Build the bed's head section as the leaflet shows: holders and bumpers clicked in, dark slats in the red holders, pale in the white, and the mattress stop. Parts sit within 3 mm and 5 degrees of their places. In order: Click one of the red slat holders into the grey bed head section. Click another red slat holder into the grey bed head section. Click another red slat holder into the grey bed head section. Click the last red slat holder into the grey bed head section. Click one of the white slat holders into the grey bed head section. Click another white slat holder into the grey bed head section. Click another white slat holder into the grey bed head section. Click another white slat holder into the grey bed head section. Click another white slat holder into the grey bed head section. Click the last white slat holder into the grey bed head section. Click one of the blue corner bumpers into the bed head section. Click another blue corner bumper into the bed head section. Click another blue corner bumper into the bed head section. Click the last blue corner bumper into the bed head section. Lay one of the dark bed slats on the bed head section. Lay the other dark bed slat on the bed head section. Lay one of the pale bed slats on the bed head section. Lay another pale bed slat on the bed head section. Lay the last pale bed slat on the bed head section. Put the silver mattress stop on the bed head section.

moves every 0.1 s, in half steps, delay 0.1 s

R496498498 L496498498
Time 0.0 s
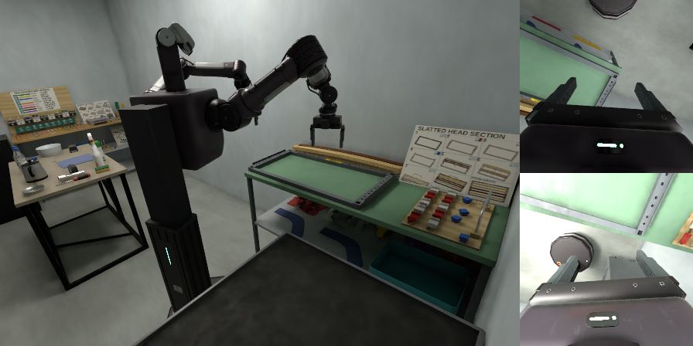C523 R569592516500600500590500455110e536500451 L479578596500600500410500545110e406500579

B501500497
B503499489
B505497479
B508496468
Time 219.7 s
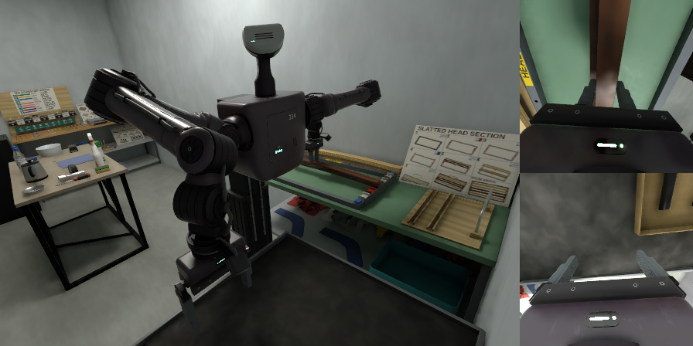C523 R476602335500600500427500432110e427510388 L567639587500600502427501432038e619542543

L472500476498500500500
L485504489
L494510496
L498514500
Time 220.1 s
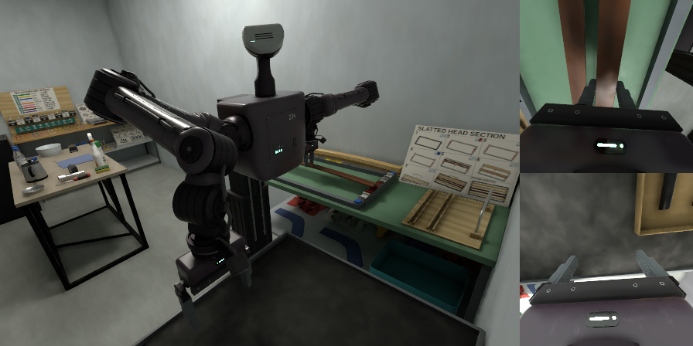C523 R476602336500600500427500432110e427510388 L560639580500600501427501432038e618543545

L500512502
L500508502
hold
L498500500
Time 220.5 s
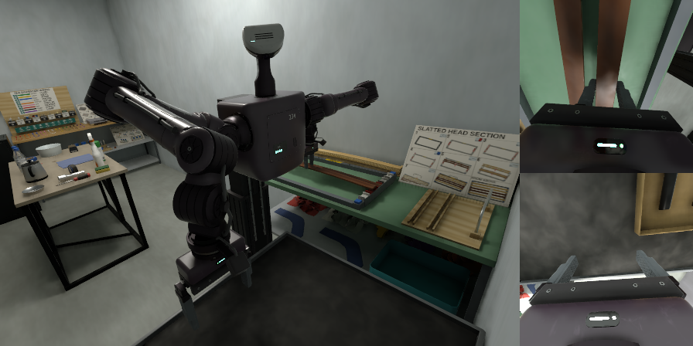C523 R476602336500600500427500432110e427510388 L560642580500600501427500432038e618543546

hold
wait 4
L498500504
hold
hold
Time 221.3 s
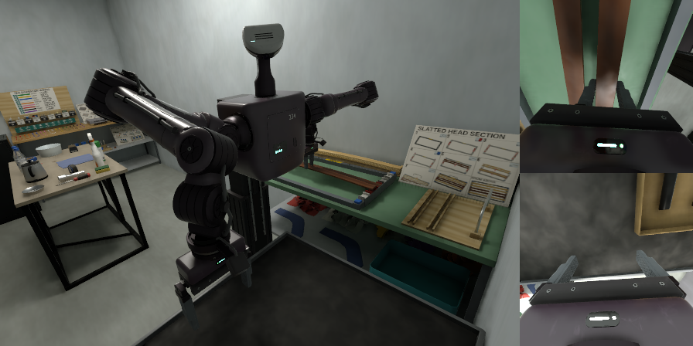C523 R476602336500600500427500432110e427510388 L560642580500600501427500432038e618543546

hold
hold
L498498498502498502500
L498502498
L498506500
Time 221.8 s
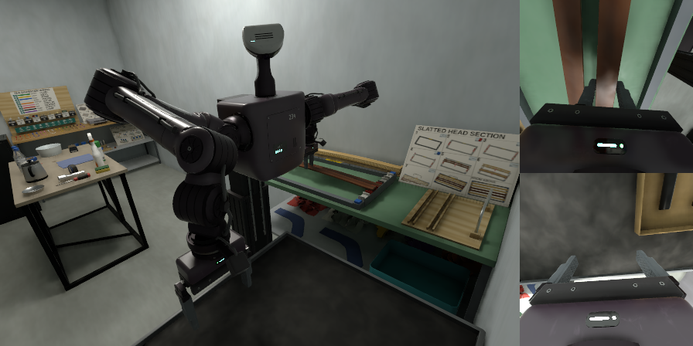C523 R476602336500600500427500432110e427510388 L560642580499600502427500431038e618543545

L498510502500500500500
L500510502
L500510502
L502510502
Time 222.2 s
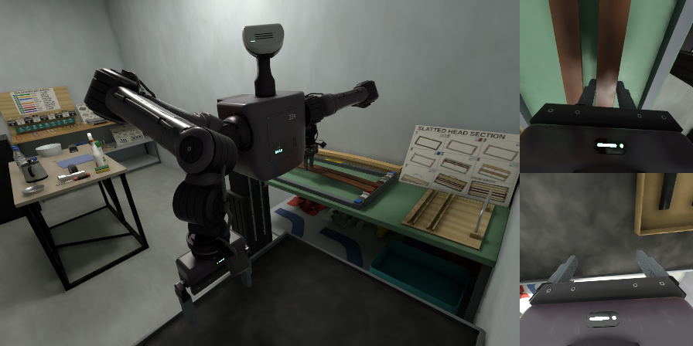C523 R476602336500600500427500432110e427510388 L560645580499600502427500432038e618543546

L500508502498498498500
L498508502
L498508502
L498508502
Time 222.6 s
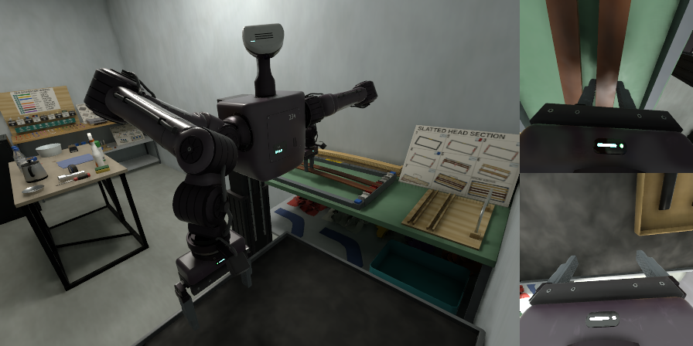C523 R476602335500600500427500432110e427510388 L560647580499600501427500432038e617544547

L498506502
hold
L500500502
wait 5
L498500502500500500510
hold
hold
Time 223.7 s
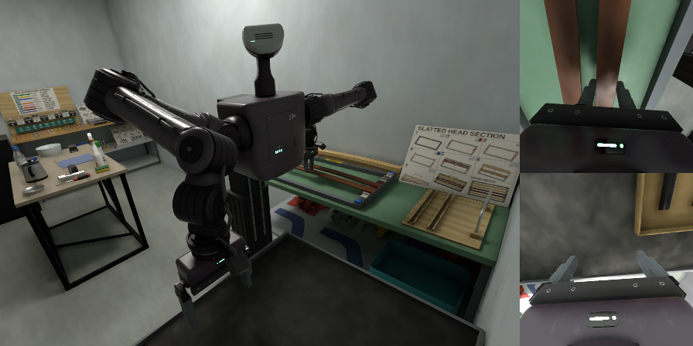C523 R476602335500600500427500432110e427510388 L560648580500600500427500432038e617544548

hold
hold
hold
L500496500
L500486500
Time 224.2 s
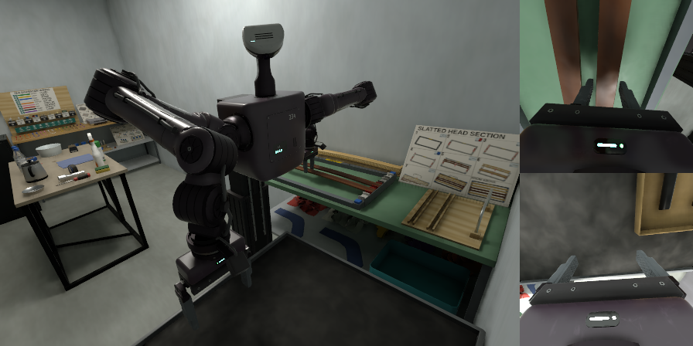C523 R476602336500600500427500432110e427510388 L560648580500600500427500432048e617544548

L500476502
L500474504
L507480510500500500497
L522490524
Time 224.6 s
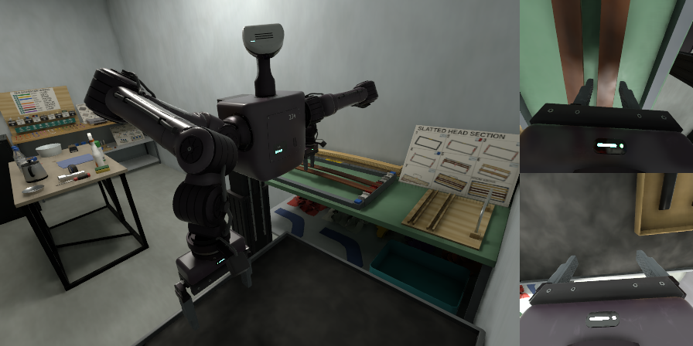C523 R476602335500600500427500432110e427510388 L561643580500600500427500432048e618543546

L539496541
L558500558500498498500
L573500571
L584500582
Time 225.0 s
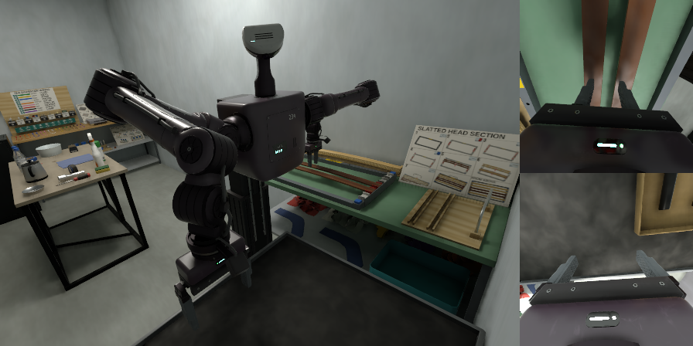C523 R476602335500600500427500432110e427510388 L569642589500600500428500431045e618542544

L591500588
L593500590
L591498590
L591498590
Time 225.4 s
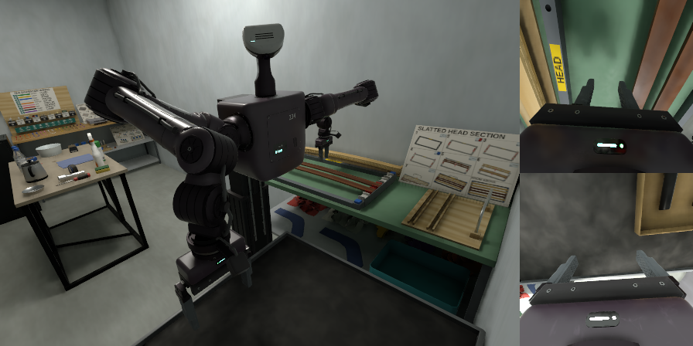C523 R476602336500600500427500432110e427510388 L592642610500600500428500431045e616543549

L589500588
L582500582500498498500
L571498571
L554498556
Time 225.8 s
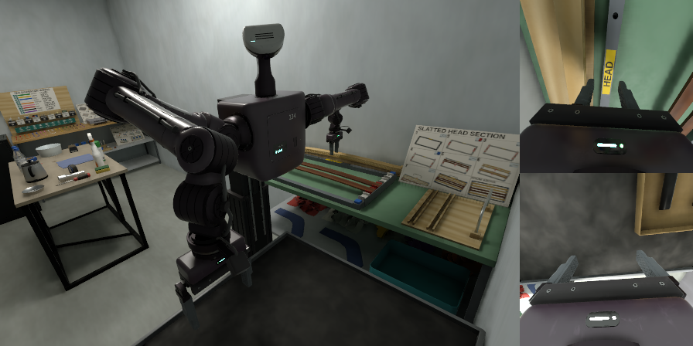C523 R476602336500600500427500432110e427510388 L609642626500600500428499430045e610547558

L537500537
L517502519
L507504508
L500508504
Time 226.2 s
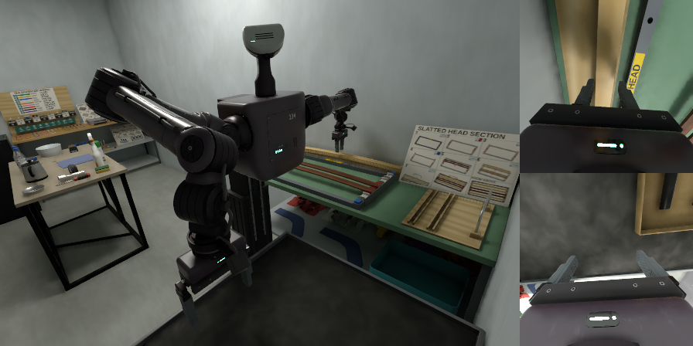C523 R476602336500600500427500432110e428510388 L619642635500600500428500430045e602552567

L498508502
hold
hold
hold
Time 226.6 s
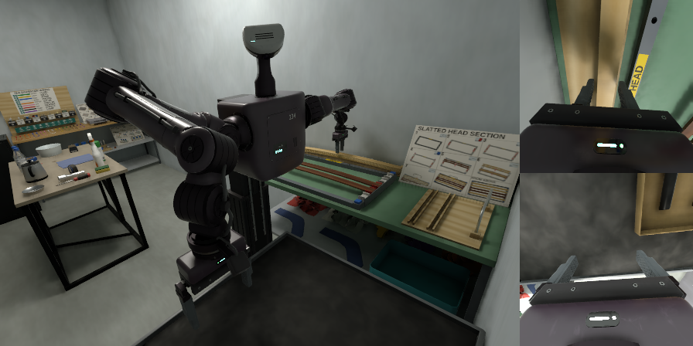C523 R476602336500600500427500432110e428510388 L619644636500600500428500430045e602553568

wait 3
L496498500
hold
hold
L500504498
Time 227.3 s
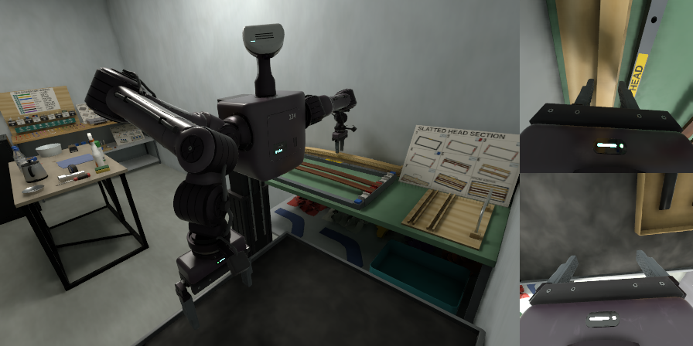C523 R476602336500600500427500432110e428510388 L619644636500600500428500430045e602552567

L500512498
L500514498
L498514500500500500460
L496508500500500500460
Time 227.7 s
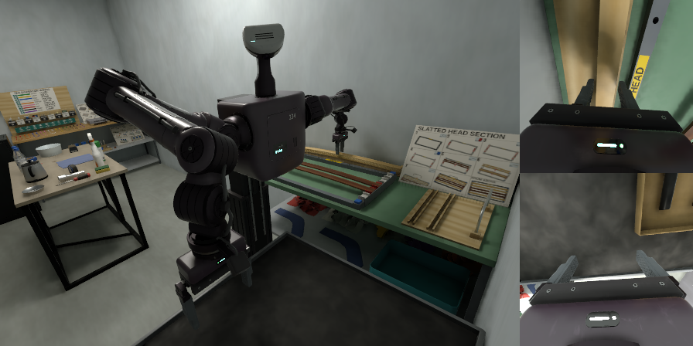C523 R476602336500600500427500432110e428510388 L619646635500600500428500430045e602553568

L498504500500500500460
hold
L498500500500500500462
hold
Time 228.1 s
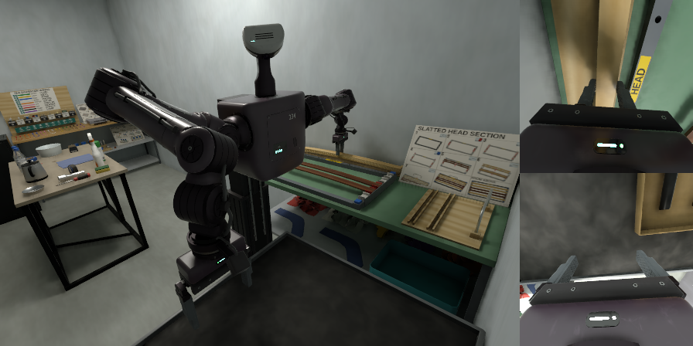C523 R476602336500600500427500432110e428510388 L619647635500600500428500430038e601553568

hold
L498488500
L498476498
L494462496
L487454493
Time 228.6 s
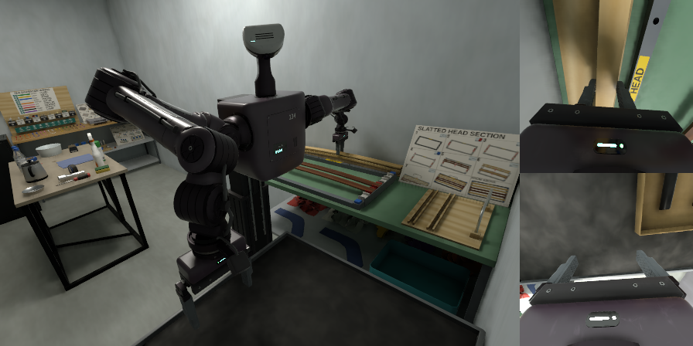C523 R477602336500600500427500432110e428510388 L619645635500600500428500430038e602553567

L472466480
L457484465
L442494446500502500500
L431498435
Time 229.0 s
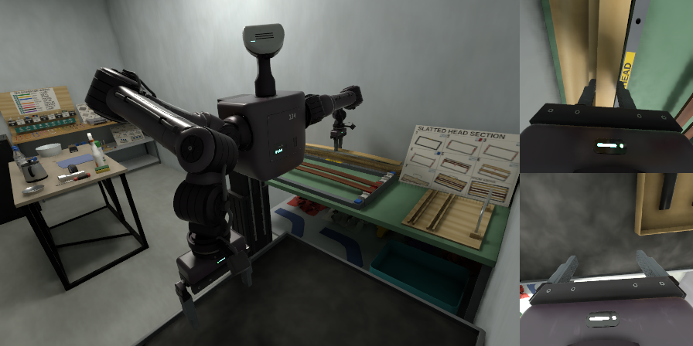C523 R477602336500600500427500432110e428510388 L612639629500600500428500431038e611546558

L431498435
L438498444500500502500
L455498461
L472498478
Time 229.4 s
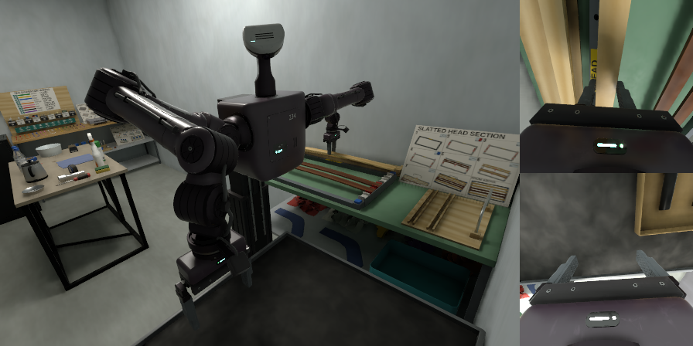C523 R476602336500600500427500432110e427510388 L600639617500600501427501432038e615544550

L487504491498500500500
L496510498
L498512502
L498512500
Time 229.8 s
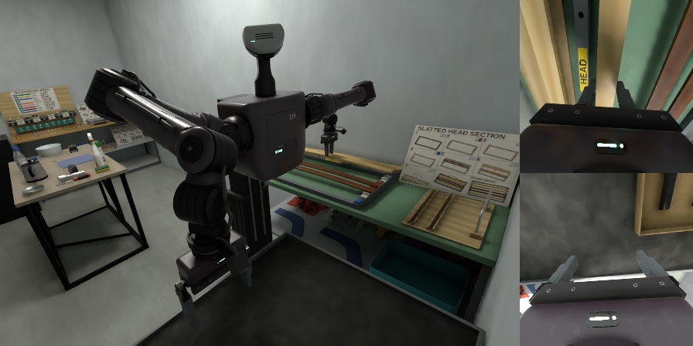C523 R476602336500600500427500432110e427510388 L597640614500600500427500432038e616543549

L498506500
hold
hold
hold
L498502500
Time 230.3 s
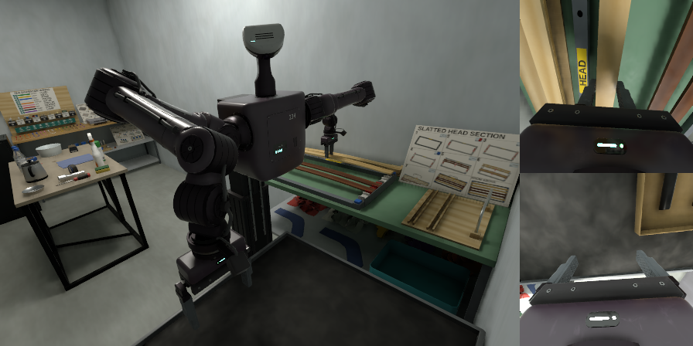C523 R476602336500600500427500432110e427510388 L597642614500600500427500432038e616544549

L496508500
L496510502
L498508502
L498508500
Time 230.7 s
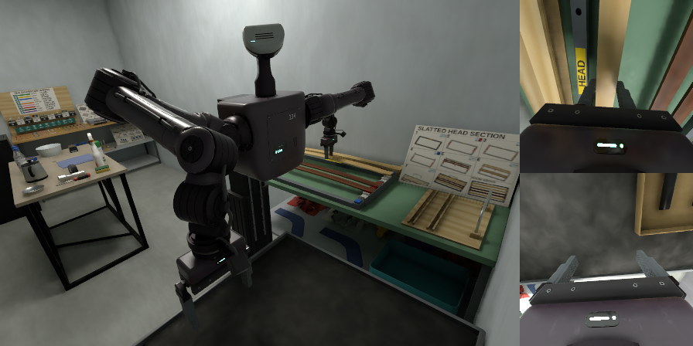C523 R476602336500600500427500432110e427510388 L596644614500600500427500432038e615544550

L498508500
L498508500
L498508500
L498508500
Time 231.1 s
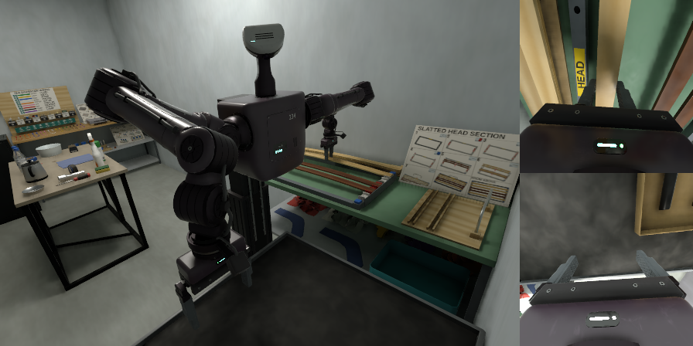C523 R476602336500600500427500432110e427510388 L597646614500600500427500432038e615544551

L498508500
L498504500
hold
hold
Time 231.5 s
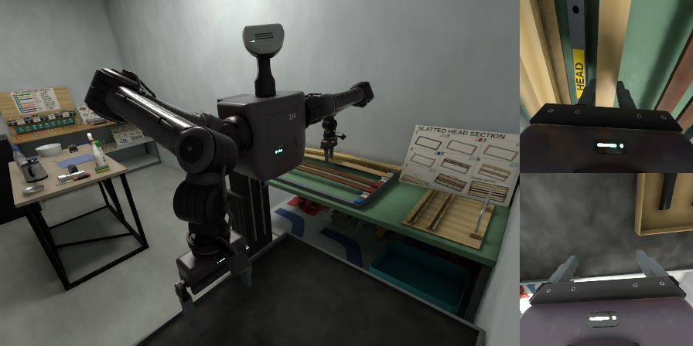C523 R476602336500600500427500432110e427510388 L597647614500600500427500432038e615544551

L498502500500500500510
hold
hold
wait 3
L498496500
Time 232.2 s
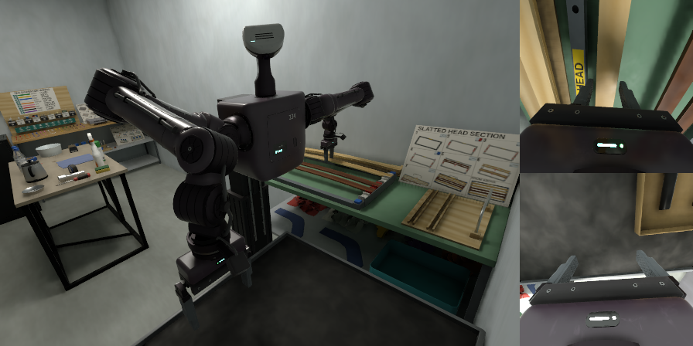C523 R476602336500600500427500432110e427510388 L597648614500600500427500432048e615545551

L498488500
L498480502
L498472502
L502472506500500500497
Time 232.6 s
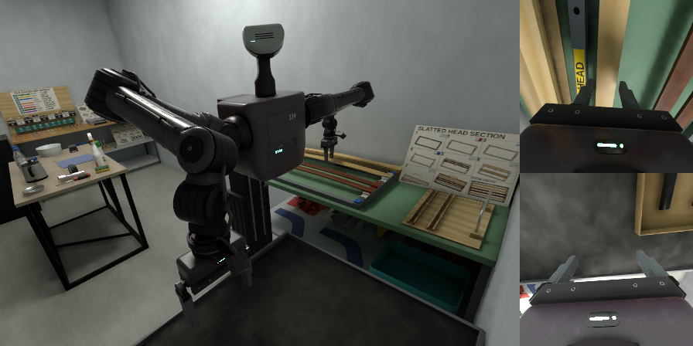C523 R476602336500600500427500432110e427510388 L597646614500600500427500432048e615544551

L513482515
L526494524
L539500539
L552500552500498500500
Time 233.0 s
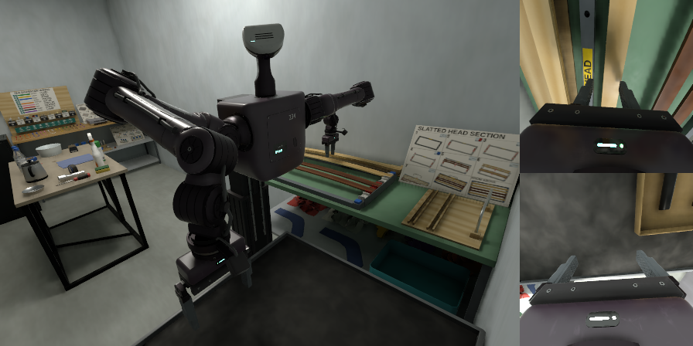C523 R476602335500600500427500432110e427510388 L600642617500600500427500432048e615544551

L561500562
L561500562
L550500551502498498500
L537502537
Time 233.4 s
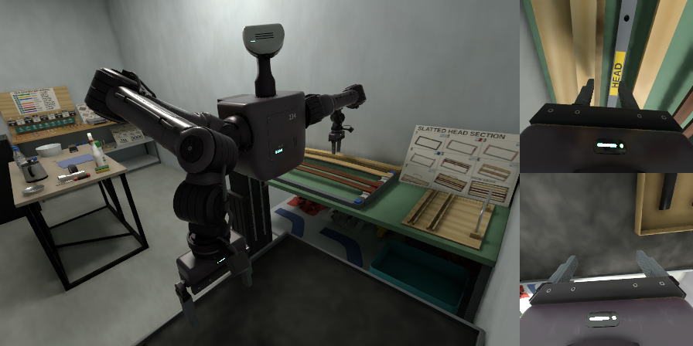C523 R476602336500600500427500432110e427510388 L613642629499600500428499431045e608548561

L524510522
L511516511
L502514506
L500510502
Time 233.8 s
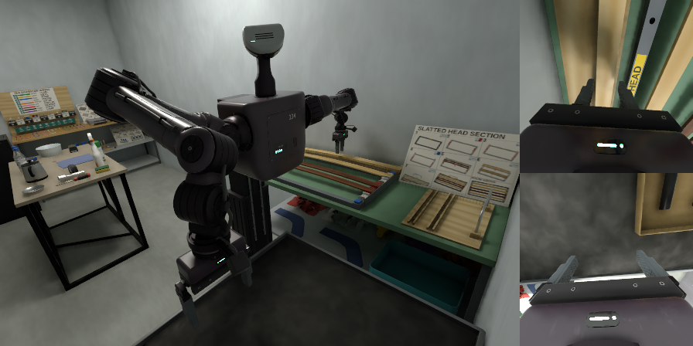C523 R476602336500600500427500432110e428510388 L619644635500600500428500430045e603552567

hold
hold
hold
L496504500
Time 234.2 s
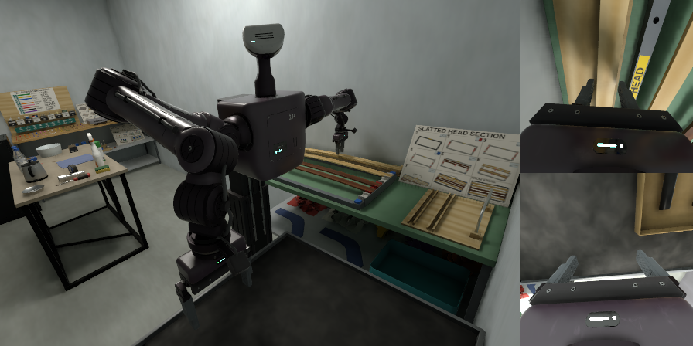C523 R476602336500600500427500432110e428510388 L619646635500600500428500430045e602553567

L496512500
L496516500
L498514502500500500460
L498508502500500500460
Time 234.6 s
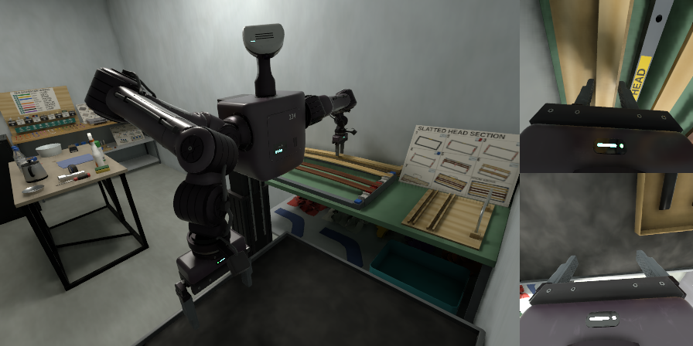C523 R476602336500600500427500432110e428510388 L619649635500600500428500430045e602553568

L498502500500500500460
hold
L498500500500500498462
hold
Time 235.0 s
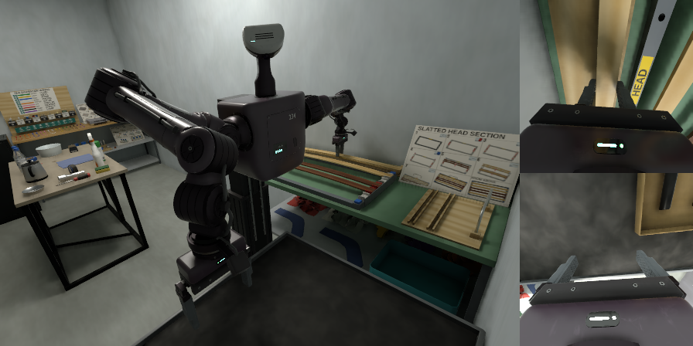C523 R477602336500600500427500432110e428510388 L619650635500600500428500430038e601554568

hold
L498500500
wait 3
L498490500
L498478500
